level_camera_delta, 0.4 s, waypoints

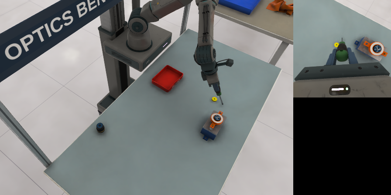R 357 848 713, 44 90 0, -2 1 -100, 31. Base. Camera 1013, 2 80 60, 100 -2 0

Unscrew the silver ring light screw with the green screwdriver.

R506374453506534533491 B500500500
